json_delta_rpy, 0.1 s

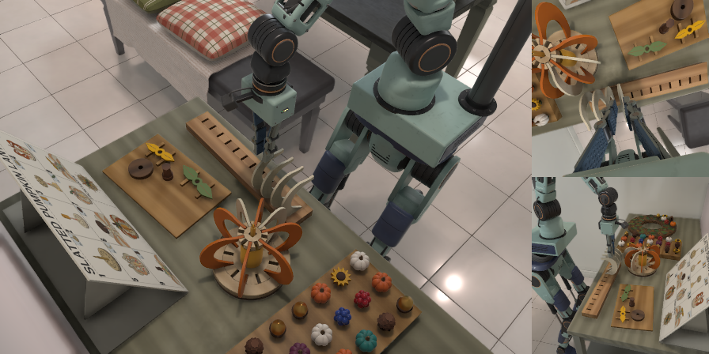R 398 -98 168, 0 1 -100, -4 -100 -1, 16. Base. Camera 888 368 939, -45 -42 -79, -73 68 6

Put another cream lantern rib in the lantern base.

{"arm": {"position": {"x": -0.1, "y": -0.1, "z": -6.2}}}
